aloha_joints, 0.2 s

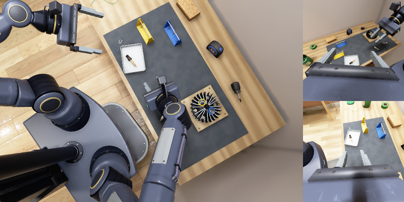R joints -14 14 4 118 32 37 96, 389 1 204, 13 68 -72, 98 -21 -2, 40. L joints 0 -33 -10 129 26 45 107, 336 216 319, 68 -49 -54, -63 -77 -8, 110. Torso joints 491. Base. Camera 274 -144 990, 9 12 -99, 79 -61 0
[0.003, -0.575, -0.169, 2.247, 0.451, 0.790, 1.875, 1.00, -0.245, 0.246, 0.075, 2.057, 0.552, 0.649, 1.670, 0.36, 0.491, 0.000, 0.000, 0.000]

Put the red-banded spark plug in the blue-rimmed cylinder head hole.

[0.005, -0.576, -0.167, 2.247, 0.450, 0.790, 1.877, 1.00, -0.166, 0.107, -0.001, 2.114, 0.491, 0.749, 1.654, 0.36, 0.491, 0.000, 0.000, 0.000]
